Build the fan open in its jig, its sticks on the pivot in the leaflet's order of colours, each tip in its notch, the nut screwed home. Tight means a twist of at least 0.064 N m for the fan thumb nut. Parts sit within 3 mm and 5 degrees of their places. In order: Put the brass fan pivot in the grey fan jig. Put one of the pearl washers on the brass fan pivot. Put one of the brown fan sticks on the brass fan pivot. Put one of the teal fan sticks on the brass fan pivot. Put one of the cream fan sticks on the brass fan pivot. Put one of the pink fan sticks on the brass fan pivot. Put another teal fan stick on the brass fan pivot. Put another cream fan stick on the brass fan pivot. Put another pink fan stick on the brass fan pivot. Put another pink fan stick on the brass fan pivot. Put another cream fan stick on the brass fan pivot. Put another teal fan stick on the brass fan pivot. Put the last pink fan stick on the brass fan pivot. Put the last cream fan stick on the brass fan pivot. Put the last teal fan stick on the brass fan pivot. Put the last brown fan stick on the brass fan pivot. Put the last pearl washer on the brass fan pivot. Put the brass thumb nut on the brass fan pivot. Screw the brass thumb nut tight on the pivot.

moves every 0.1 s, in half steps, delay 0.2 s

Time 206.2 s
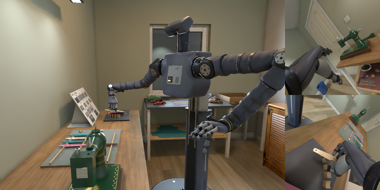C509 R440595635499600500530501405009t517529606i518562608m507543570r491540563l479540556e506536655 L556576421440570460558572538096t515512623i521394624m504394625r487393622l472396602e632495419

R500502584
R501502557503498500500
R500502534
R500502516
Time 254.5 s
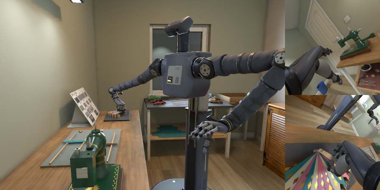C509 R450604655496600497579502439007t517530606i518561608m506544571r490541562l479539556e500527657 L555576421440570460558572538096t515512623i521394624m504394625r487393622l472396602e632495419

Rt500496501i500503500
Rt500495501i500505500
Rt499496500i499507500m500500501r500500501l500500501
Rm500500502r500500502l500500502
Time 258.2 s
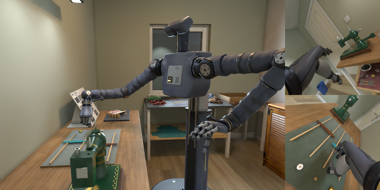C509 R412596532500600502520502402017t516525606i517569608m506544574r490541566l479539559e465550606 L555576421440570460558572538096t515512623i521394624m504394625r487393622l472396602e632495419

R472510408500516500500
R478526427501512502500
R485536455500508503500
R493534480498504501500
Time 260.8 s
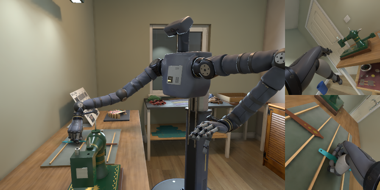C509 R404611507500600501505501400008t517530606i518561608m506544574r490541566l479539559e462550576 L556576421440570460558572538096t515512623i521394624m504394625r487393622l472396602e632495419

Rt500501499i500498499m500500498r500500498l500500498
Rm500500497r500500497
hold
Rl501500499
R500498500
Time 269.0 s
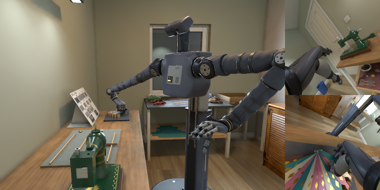C509 R452603654503600504590499456007t517530606i518561608m506544571r490540563l479539557e496524656 L555576421440570460558572538096t515512623i521394624m504394625r487393622l472396602e632495419

hold
Ri500499499
Rt500499500i500501500
Rt500498500i500502500
Rt500496501i500503500
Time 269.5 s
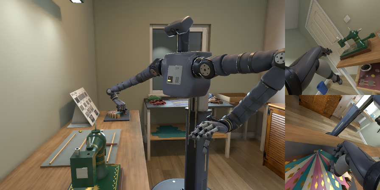C509 R452603654503600504590499456008t517530606i518561608m506544571r490540563l479539557e497524657 L555576421440570460558572538096t515512623i521394624m504394625r487393622l472396602e632495419

Rt499495502i499505500
Rt499493502i499507500m500500501r500500501l500500501
Rt499494501m500500502r500500502l500500502
Rt500495500m500500503
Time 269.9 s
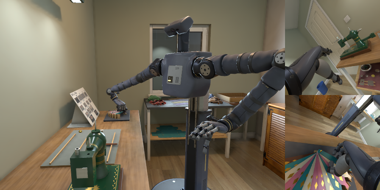C509 R452603654503600504590499456014t517526607i517566608m506544571r490540563l479539557e497524657 L556576421440570460558572538096t515512623i521394624m504394625r487393622l472396602e632495419

Rr500500502
Rt500497500l500500501
Rt500498500
hold
R500492500
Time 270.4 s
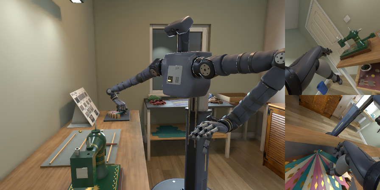C509 R452603654503600504590499456021t517521606i517570608m506544574r491540566l479539559e497524657 L556576421440570460558572538096t515512623i521394624m504394625r487393622l472396602e632495419

R500482500t500500501
R500468487500502500500t500503500
R500458472500506500500t500504500
R498468442500512500500
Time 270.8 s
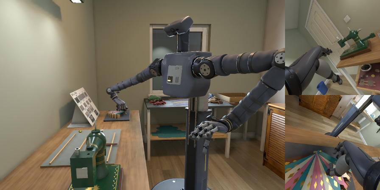C509 R452600654503600504590499456022t517520607i517570608m506544574r491540566l479539559e497524657 L555576421440570460558572538096t515512623i521394624m504394625r487393622l472396602e632495419

R498488413498516501500t500502500
R496498399497520500500e497510497
R495500395497520500500e491506495
R495500395498520501500e489508493
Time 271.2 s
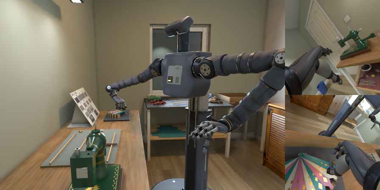C509 R452595639503600504585500448018t517524607i517570608m506544574r491540566l479539559e500525658 L556576421440570460558572538096t515512623i521394624m504394625r487393622l472396602e632495419

R497502393498522501500e487510490
R498502395498522501500e484508490
R497500393498520501500
R495500395498520501500
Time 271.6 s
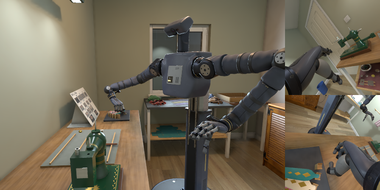C509 R451595616503600503576500435017t517524607i517570608m506544574r491540566l479539559e497526656 L556576421440570460558572539096t515512623i521394624m504394625r487393622l472396602e632495419

R495500395497522503500
R495502395497522503500
R495502395498520501500
R497500393498520501500
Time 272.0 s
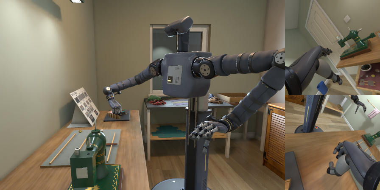C509 R450595596503600503567500426017t517524607i517570608m506544574r491540566l479539559e492528653 L555576421440570460558572539096t515512623i521394624m504394625r487393622l472396602e632495419

R497500393497522503500
R497502393497522503500
R495502395500522503500
R495500395500520503500
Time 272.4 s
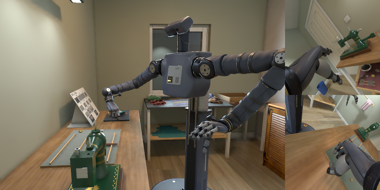C509 R449596571502600502553500415017t517524607i517570608m506544574r491540566l479539559e486536646 L555576421440570460558572539096t515512623i521394624m504394625r487393622l472396602e632495419

R497500393498520501500
R497500393498520501500
R496500396500520503500
R496500396500520503500
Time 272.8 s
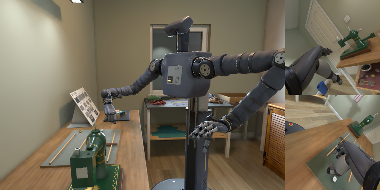C509 R449596548502600502539501408017t517524607i517570608m506544574r491540566l479539559e481548633 L555576421440570460558572538096t515512623i521394624m504394625r487393622l472396602e632495419

R498500395497522503500
R498500395497522503500
R498500398500520503500
R498500398501520502500
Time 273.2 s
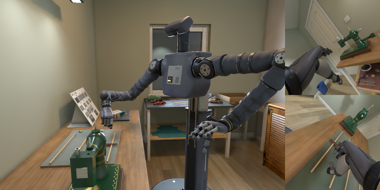C509 R448596525501600501524501403017t517524607i517570608m506544574r491540566l479539559e477557617 L555576421440570460558572539096t515512623i521394624m504394625r487393622l472396602e632495419

R498502398500520503500
R499516415500516503500
R498532439498512501500
R499536467498508501500
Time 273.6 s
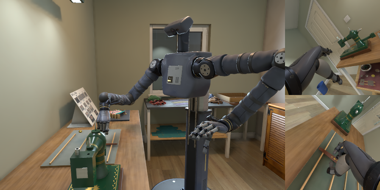C509 R447597502500600502510502400017t517524607i517570608m506544574r491540566l479539559e474562598 L555576421440570460558572539096t515512623i521394624m504394625r487393622l472396602e632495419

R499530490
R500518500
hold
hold
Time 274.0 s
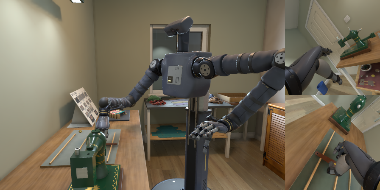C509 R447603496500600502505502400017t517524607i517570608m506544574r491540566l479539559e475565590 L555576421440570460558572539096t515512623i521394624m504394625r487393622l472396602e632495419

hold
R498508501
R500516503
R501524502
R501528502
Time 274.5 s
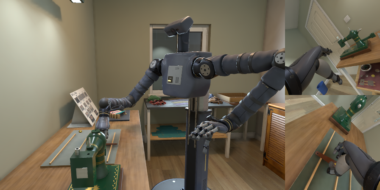C509 R447604496500600502505502400017t517524607i517570608m506544574r491540566l479539559e476565590 L556576421440570460558572539096t515512623i521394624m504394625r487393622l472396602e632495419

R501526502
R501520502
R500510500
hold
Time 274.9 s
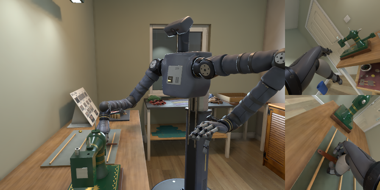C509 R447610496500600502505502400017t517524607i517570608m506544574r491540566l479539559e477566590 L556576421440570460558572539096t515512623i521394624m504394625r487393622l472396602e632495419

R500500500
hold
Rt501503500i501495500
Rt501504500
Ri501495500
Rt500503500i500495500
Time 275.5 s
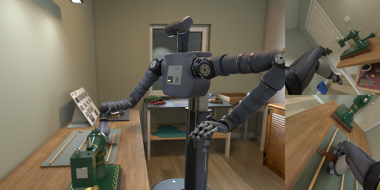C509 R447611496500600502505502400016t517525607i517569608m506544574r491540566l479539559e478567590 L556576421440570460558572538096t515512623i521394624m504394625r487393622l472396602e632495419

Ri500495500
Rt500502500i500495500
Ri500499500
Rt500500499i500499499r500500499l500500499
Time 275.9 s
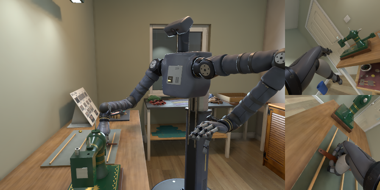C509 R447611496500600502505502400009t517529607i518562608m506544574r491540566l479539559e478567590 L556576421440570460558572538096t515512623i521394624m504394625r487393622l472396602e632495419

Rm500500498r499500498l500500498
Rt500502499i500497499
Rm500500497r500500498
Rt500501500l500500499
R500500500
R500490500
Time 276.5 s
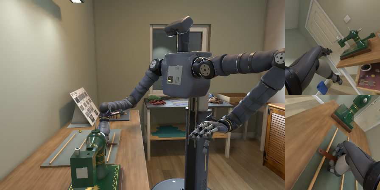C509 R447611496500600502505502400007t517530606i518561608m506544572r490540564l478539558e478567590 L556576421440570460558572538096t515512623i521394624m504394625r487393622l472396602e632495419

R500476503
R499452508500498500500
R501436520500494500500
R503438550500488500500
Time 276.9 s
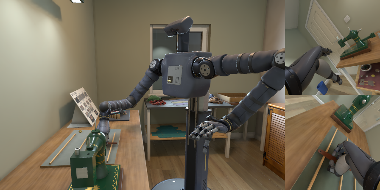C509 R447609497500600502505502400007t517530606i518561608m506544570r490540563l478539557e477566591 L555576421440570460558572539096t515512623i521394624m504394625r487393622l472396602e632495419

R504454583500482500500
R505476603499476498500e503480584
R505492608500474497500e511478588
R506500610502474499500
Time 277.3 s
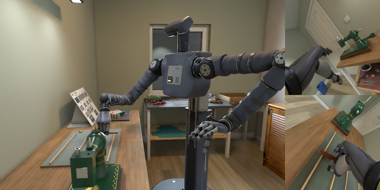C509 R448596507499600501513502401007t517530606i518560608m506544570r490540563l478539557e474562600 L556576420440570460558572539096t515512623i521394624m504394625r487393622l472396602e632495419

R506502610502474499500
R506502610502474499500
R503502610500474500500
R503502610500476500500
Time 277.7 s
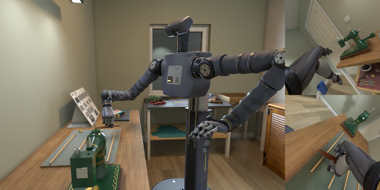C509 R449595531499600501532502405007t517530606i518560608m506544570r490540563l478539557e477555620 L555576421440570460558572538096t515512623i521394624m504394625r487393622l472396602e632495419

R505502608502476499500
R506500597502478499500
R504500580500480497500
R502502556502486499500
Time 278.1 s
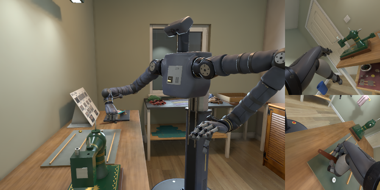C509 R450595554498600501549502413007t517530606i518561608m506544570r490540563l478539557e481544637 L555576421440570460558572538096t515512623i521394624m504394625r487393622l472396602e632495419

R501502536502492499500
R501500517
R500500506
hold
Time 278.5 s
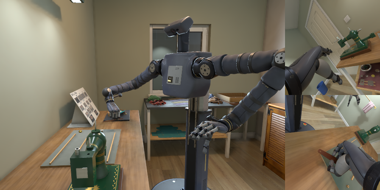C509 R451595567499600501558502419007t517530606i518561608m506544570r490540563l478539557e484537644 L556576421440570460558572538096t515512623i521394624m504394625r487393622l472396602e632495419

hold
Re502508496
Re515534490
Re529558481
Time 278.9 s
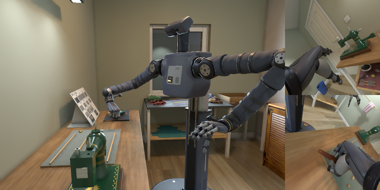C509 R451595568499600501559501419007t517530606i518561608m506544570r490540563l478539557e484536644 L555576421440570460558572539096t515512623i521394624m504394625r487393622l472396602e632495419

Re534570472
Re533572465
Re531572456
Re528568450
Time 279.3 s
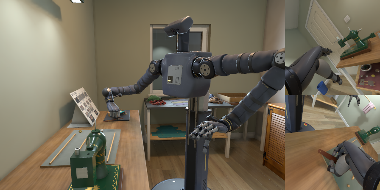C509 R451595568499600501559501419007t517530606i518561608m506544570r490540563l478539557e489547640 L556576421440570460558572538096t515512623i521394624m504394625r487393622l472396602e632495419

Re526564444
Re527560438
Re523554434
Re520548431
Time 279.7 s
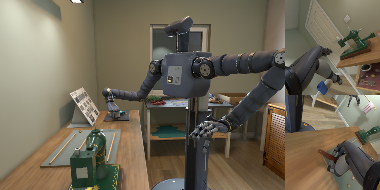C509 R451596568499600501558501419007t517530606i518561608m506544570r490540563l478539557e495562630 L555576421440570460558572539096t515512623i521394624m504394625r487393622l472396602e632495419

Re515534446
hold
hold
hold
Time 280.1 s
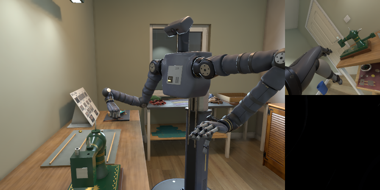C509 R451596568499600501558501419007t517530606i518561608m506544570r490540563l478539557e500572616 L556576420440570460558572539096t515512623i521394624m504394625r487393622l472396602e632495419

R500500513501496502500
R501500526500494500500e500486531
R503500550500488500500e499468561
R505502574500482500500e500448584
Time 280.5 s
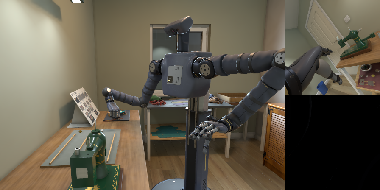C509 R451595570499600502560502420007t517530606i518561608m506544570r490540563l478539557e500572617 L555576421440570460558572539096t515512623i521394624m504394625r487393622l472396602e632495419

R506502597500478500500e503428600
R505500608500476500500e502414602
R506500610500476500500e503404594
R506500610499476498500e503400581
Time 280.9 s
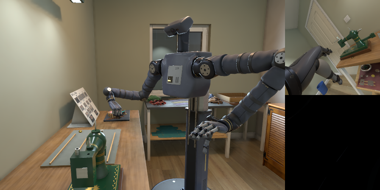C509 R452596587499600501570502429007t517530606i518561608m506544570r490540563l478539557e500561633 L555576421440570460558572538096t515512623i521394624m504394625r487393622l472396602e632495419

R505500611499474498500e501402567
R505500611500474500500e500406552
R506500610501474502500e502418540
R506500610503474500500e506444526
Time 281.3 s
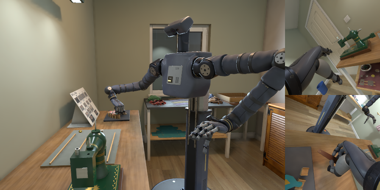C509 R453596611499600500583501444007t517530607i518561608m506544570r490540563l478539557e501540651 L555576421440570460558572538096t515512623i521394624m504394625r487393622l472396602e632495419

R506500610502474499500e510472515
R506500610502474499500e511484509
R506502600502476499500e511488507
R505502584502480499500e507488505
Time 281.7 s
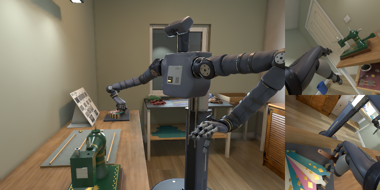C509 R454596635498600500592501461007t517530607i518561608m506544570r490540563l478539557e502527658 L556576421440570460558572539096t515512623i521394624m504394625r487393622l472396602e632495419

R503502560503486500500e501488504
R502500537503492500500e503494503
R501500517
hold
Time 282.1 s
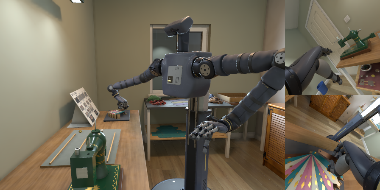C509 R455596651498600500596501473007t517530607i518561608m506544570r490540563l478539557e504525659 L556576421440570460558572538096t515512623i521394624m504394625r487393622l472396602e632495419

hold
hold
R499502498502500499500
R497506500503500497500
R496508501506500495500
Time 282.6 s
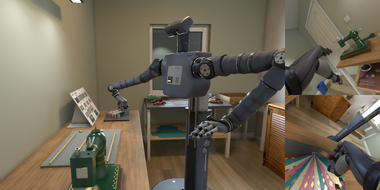C509 R455596653498600500596502474007t517530607i518561608m506544570r490540563l478539557e504525659 L555576421440570460558572538096t515512623i521394624m504394625r487393622l472396602e632495419

R497510503507500496500
R497508503506500498500
R498506501505500496500
R500506500
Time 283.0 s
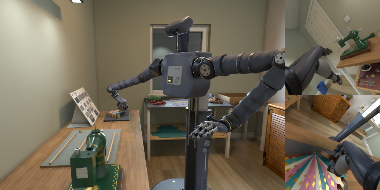C509 R455598653501600504596500474007t517530607i518561608m506544570r490540563l478539557e501524659 L555576421440570460558572538096t515512623i521394624m504394625r487393622l472396602e632495419

R499508498
R500508500
R500508500
R500508500
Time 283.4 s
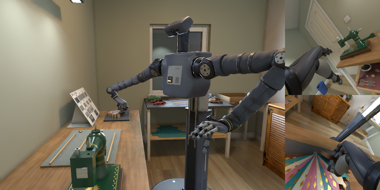C509 R454599653503600506596499474007t517530607i518561608m506544570r490540563l478539557e499524658 L555576421440570460558572538096t515512623i521394624m504394625r487393622l472396602e632495419

R500508500
R500508500
R500508500
R500506500
